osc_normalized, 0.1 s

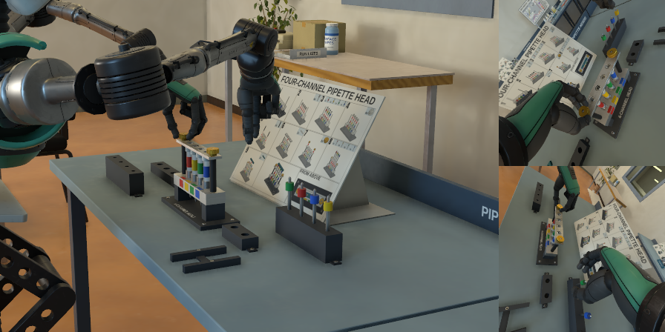R 485 -219 219, 0 1 -100, 51 86 1, 37, tips 15 20 125, 24 73 126, 6 72 125, -10 40 66, -21 39 59. L 466 81 164, 0 1 -100, -80 60 0, 17, tips 17 -31 124, 25 -62 125, 6 -63 125, -10 -42 57, -22 -41 51. Base. Camera -206 -1621 548, 43 87 -24, 90 -44 0

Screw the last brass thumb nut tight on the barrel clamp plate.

[0.000, 0.000, 0.000, 0.000, 0.000, 0.000, 0.22, 0.000, 0.000, 0.000, 0.000, 0.000, 0.000, 0.000, 0.000, 0.000, 0.000, 0.000, 0.000, 0.000, 0.000, 0.000, -0.001, 0.002, 0.001, -0.002, -0.003, -0.173, 0.97, 0.000, 0.011, 0.000, 0.000, 0.000, 0.000, 0.001, -0.008, 0.001, -0.006, -0.005, -0.006, 0.000, 0.000, 0.000, 0.000, 0.000, 0.000]
